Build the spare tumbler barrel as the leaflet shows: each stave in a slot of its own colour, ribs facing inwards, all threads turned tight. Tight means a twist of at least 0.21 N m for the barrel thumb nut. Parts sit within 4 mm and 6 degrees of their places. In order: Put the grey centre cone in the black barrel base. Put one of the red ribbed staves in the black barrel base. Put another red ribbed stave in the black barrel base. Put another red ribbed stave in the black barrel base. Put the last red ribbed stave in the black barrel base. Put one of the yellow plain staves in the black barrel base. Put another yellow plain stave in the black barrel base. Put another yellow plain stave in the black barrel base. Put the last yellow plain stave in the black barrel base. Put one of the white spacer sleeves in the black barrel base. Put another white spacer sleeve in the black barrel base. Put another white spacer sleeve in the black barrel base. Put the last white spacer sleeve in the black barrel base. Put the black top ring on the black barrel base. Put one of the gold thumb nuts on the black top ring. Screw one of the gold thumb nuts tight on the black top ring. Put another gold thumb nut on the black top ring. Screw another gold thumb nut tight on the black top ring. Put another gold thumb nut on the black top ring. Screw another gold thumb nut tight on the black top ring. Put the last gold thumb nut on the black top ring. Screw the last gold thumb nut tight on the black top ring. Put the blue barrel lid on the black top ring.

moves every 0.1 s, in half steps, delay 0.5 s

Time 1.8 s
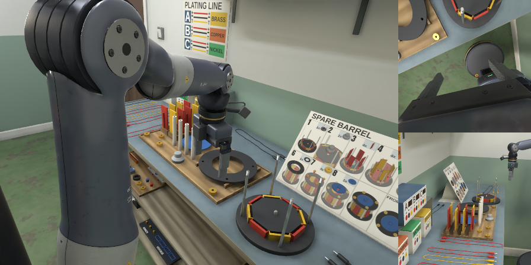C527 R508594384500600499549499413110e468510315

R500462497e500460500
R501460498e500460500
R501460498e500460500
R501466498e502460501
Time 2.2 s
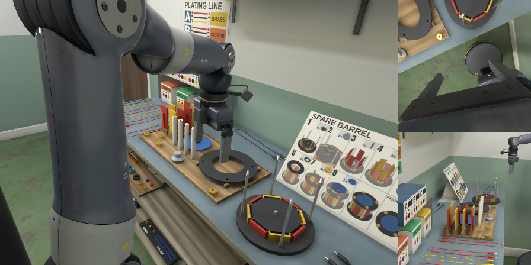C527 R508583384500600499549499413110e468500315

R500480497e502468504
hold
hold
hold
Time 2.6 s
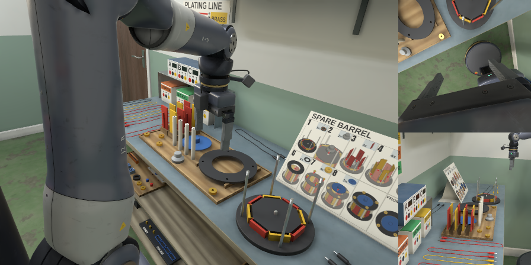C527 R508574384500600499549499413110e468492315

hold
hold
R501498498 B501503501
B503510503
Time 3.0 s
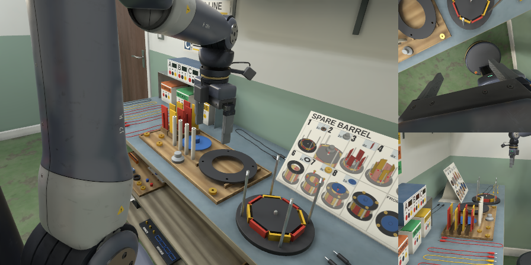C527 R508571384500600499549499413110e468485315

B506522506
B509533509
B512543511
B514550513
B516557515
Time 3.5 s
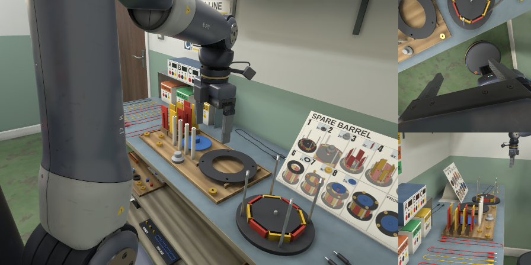C527 R508570385500600499550499413110e468485315

B517561517
B518563517
B517561517
B516560516
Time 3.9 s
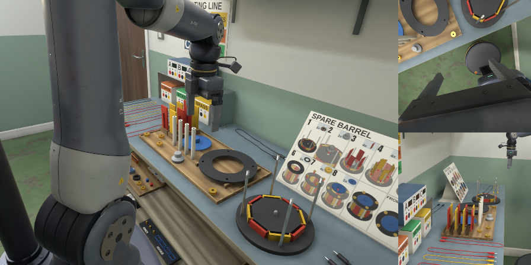C527 R501571402500600499552499415110e464485329

B515555515
B513547512
B511537510
B508528508
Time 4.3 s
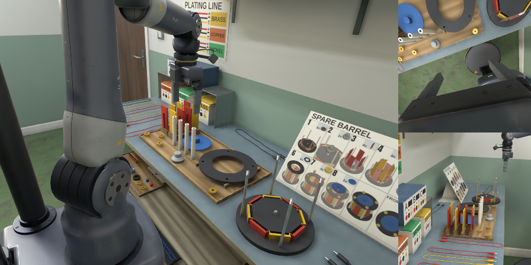C527 R489571432500600499556499417110e456485356

B505517505
hold
hold
hold
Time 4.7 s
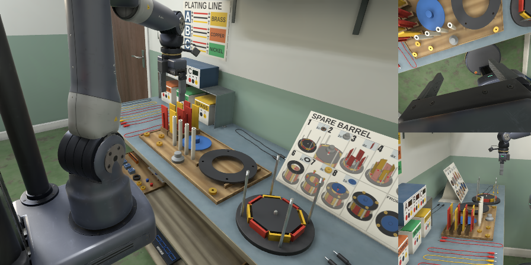C527 R477571456500600499560499420110e447485380

hold
R504516505500496500492
R510538510500492500474
R517566517500486500500
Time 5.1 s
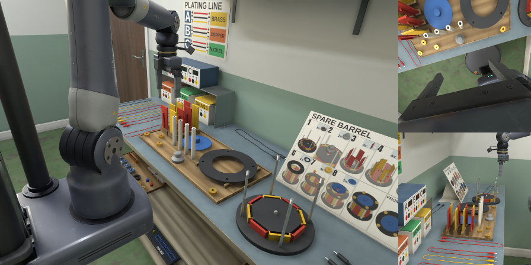C527 R474571462500600499561499420110e444485388

R521588525502482501466
R525604530502480501500
R526610529501478498471
R521614525501480498500
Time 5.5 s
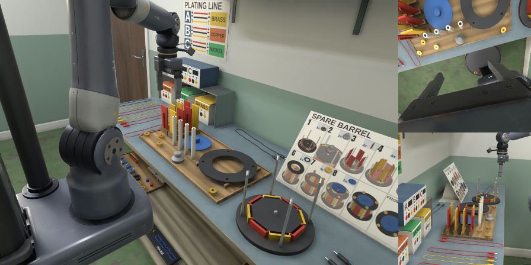C527 R475573463500600499562499422102e444486389

R518618520503486500500
R510618510503492500500
R503614502
R500598500
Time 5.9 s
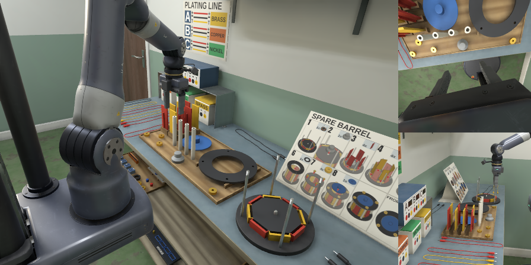C527 R479593469499600499572500431066e450489401

R500582497
R500560497
R500538497
R501516498
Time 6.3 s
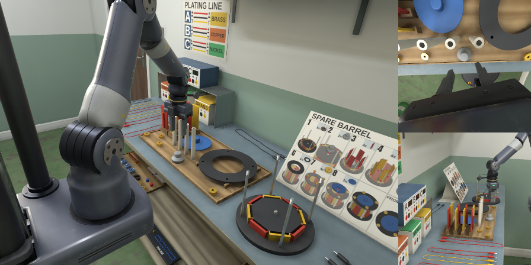C527 R482619472500600500579500438050e458498417

R500504497500500500500
hold
hold
hold
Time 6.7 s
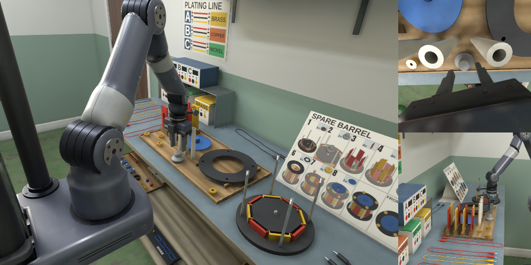C527 R482635473500600500579500438050e463506428

hold
R501498496
R501496496
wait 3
R500514500
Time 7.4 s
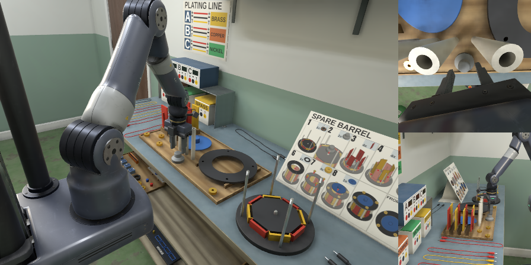C527 R482637472500600500579500438050e463508430

R499528502
R499532502
R498526499
R500514497
hold
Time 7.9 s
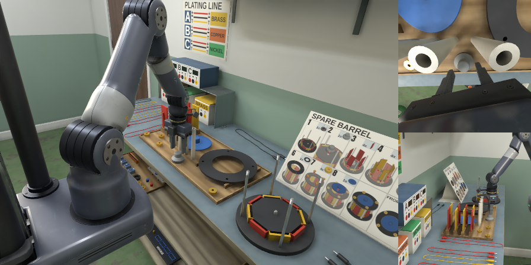C527 R482637472500600500579500438050e463507429

hold
R500498497500500500460
R500498497500500500460
R501498498500500500460
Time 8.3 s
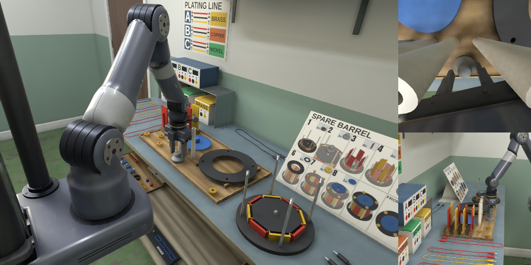C527 R482643473500600500579500438050e465511433

R501498498500500500460
hold
hold
hold
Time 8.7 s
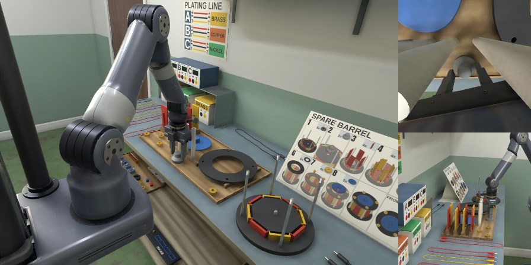C527 R482643473500600500579500438044e465512433

hold
R500480497
R500454497
R500422497
R500398497
R500382497
R501382498
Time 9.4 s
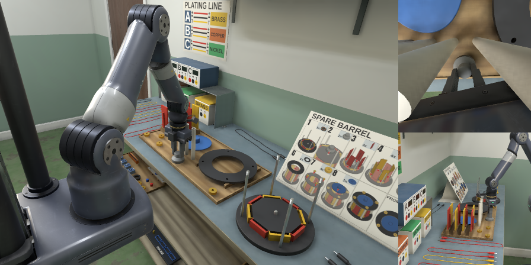C527 R482643473500600500579500438030e465512433

R505394493
R512414487
R523438475
R537462462
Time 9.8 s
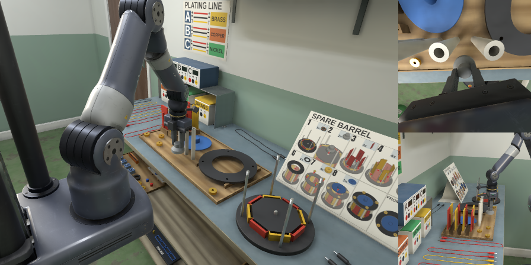C527 R482628473500600500579500438030e461503425

R557478440500498500500
R576486421
R587490410
R589492406
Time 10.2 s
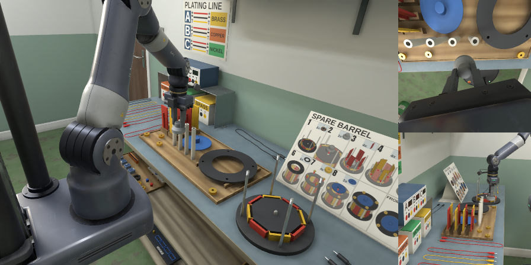C527 R483605471500600500579500438030e456494411

R590492405498498499500
R589492406
R589494406500498497500
R592494406
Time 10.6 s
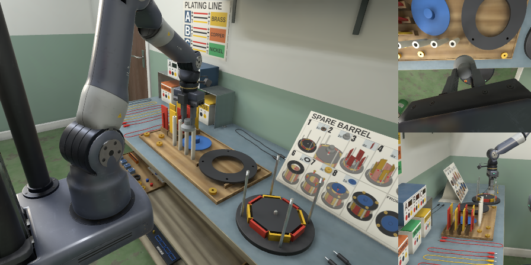C527 R495599460499600500579501439030e457491403

R591492407498498499500
R591492407
R592494406498498499500
R591494407
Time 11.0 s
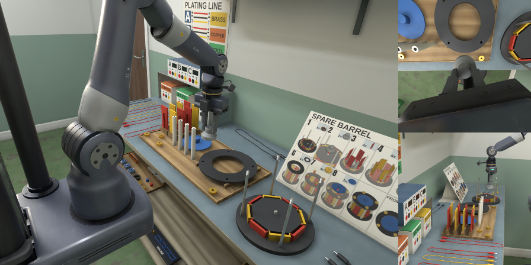C527 R514598440499600500580501440030e462490395

R589494406
R587494410498498499500
R576494421
R564496435
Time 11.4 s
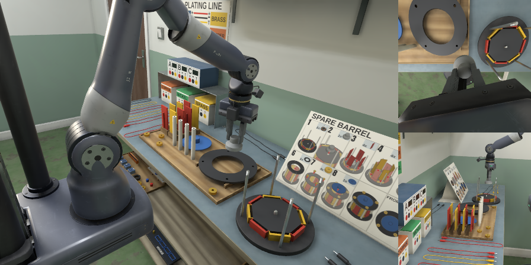C527 R533596420499600500580501440030e470491389

R545496454
R529496469
R513498485
hold
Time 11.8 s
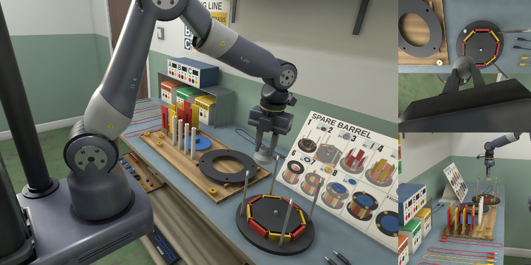C527 R552595400499600500581501441030e480495383

hold
R498498499
hold
hold
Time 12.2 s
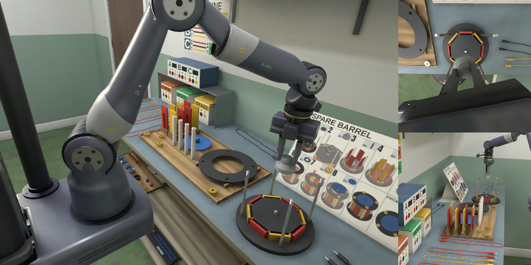C527 R562594389499600500581501442030e487499380

hold
R497500500
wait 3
R498516499
R497538500501498498500
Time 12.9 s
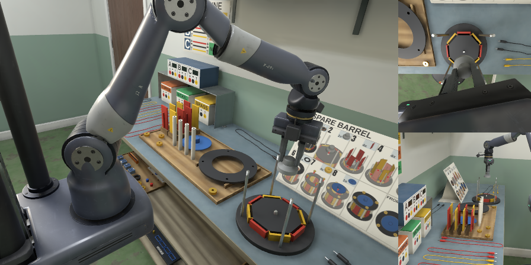C527 R563594388499600500581500442030e488499380

R497570500
R497592498
R497600498
R496598499
R496582499
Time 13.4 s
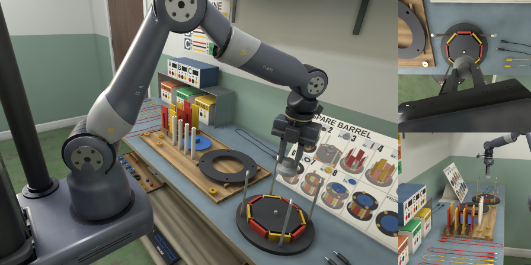C527 R563597389500600500581500442030e488499380

R498562499500500497500
R498544499
R497528500
R497514500
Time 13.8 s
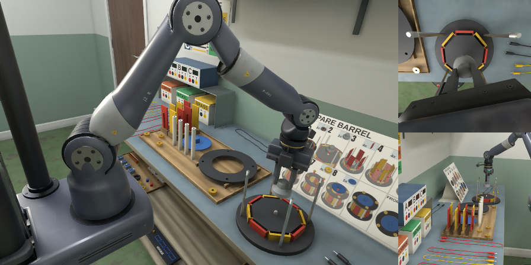C527 R562617389500600500582500442030e496505380

R498502499
hold
hold
hold
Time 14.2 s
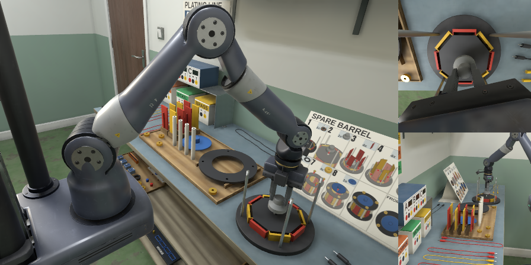C527 R562630389501600500582499442030e502511381

R498500499
R498504499
R498506499
R498504499
R498506499
R498508499
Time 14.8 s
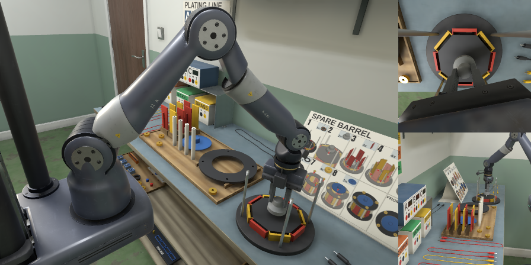C527 R562631389501600500582499442030e503512381

R500508500
R499508502
R497510500
R498510499
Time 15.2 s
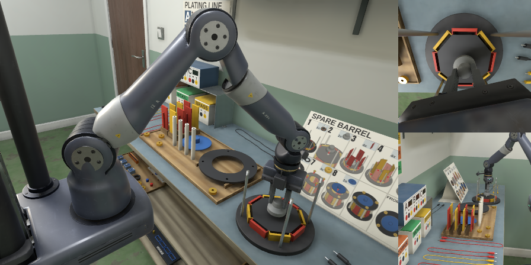C527 R562632388501600500582499442030e504512381

hold
hold
hold
R498498499500502500511
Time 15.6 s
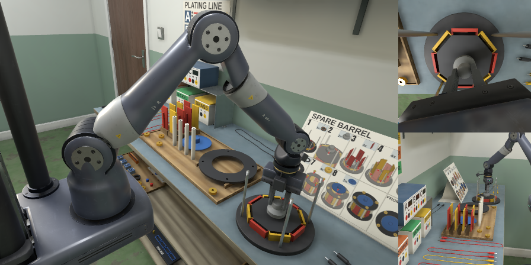C527 R562634389501600500582499442030e505513382

hold
hold
hold
hold
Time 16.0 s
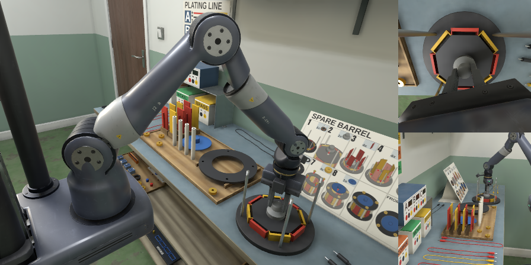C527 R562636389501600500582499442030e505514382

hold
R498480499
R498454499
R497422500
R494400505500498500500
R487386518500494500500
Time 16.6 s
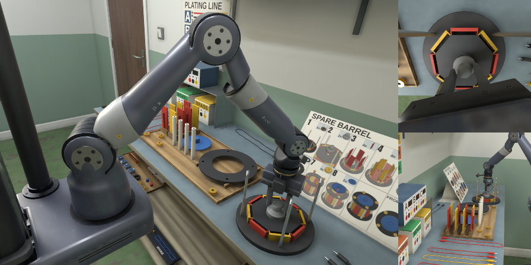C527 R562636389501600500581499442041e505514382

R477384533502492501497
R464400550502488501500
R452426567500484500500
R440460585499478502500
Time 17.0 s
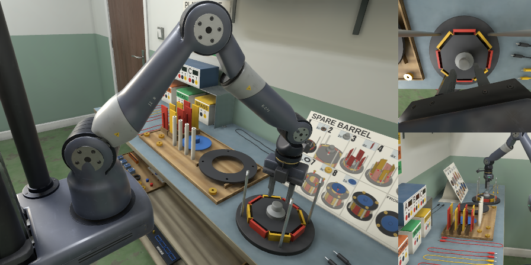C527 R562624389501600500581499442041e501509381

R431484600499476502497
R427498605502474501500
R427504605502474501500
R427506605502474501500
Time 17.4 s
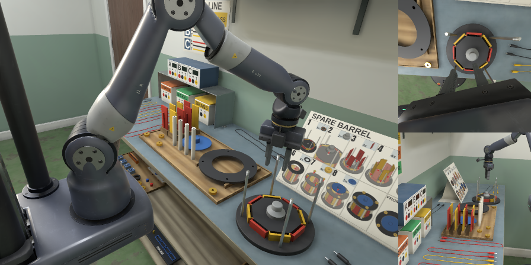C527 R556601397501600501586499448038e487498382

R426506607502474501497
R426504607502474501500
R427504605502474501500
R427506605502474501500
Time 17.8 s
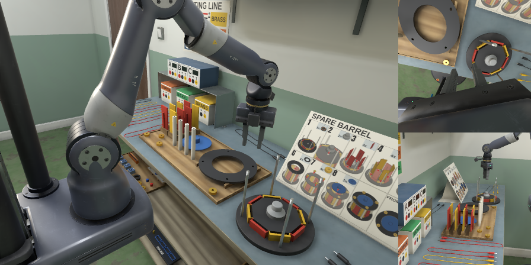C527 R541598419501600500594499465035e477494389

R427506605502474501497
R427506605502474501500
R429506607502474501500
R429506607502474501500
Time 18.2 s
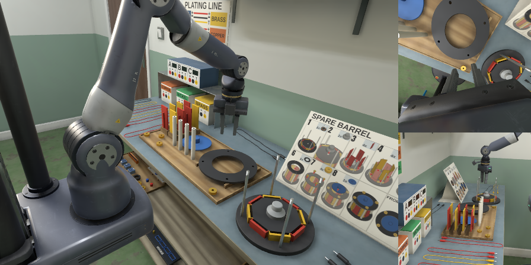C527 R526599442501600500599499484032e471493398

R427506605500474500500
R427506605502474501500
R427506605502474501496
R428504604502476501500
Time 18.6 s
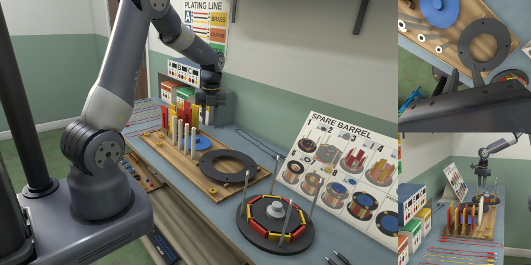C527 R510600465500600500600500503029e467495408

R430504602502476501500
R428504604502474501500
R430504602503474500500
R430506602501474498500
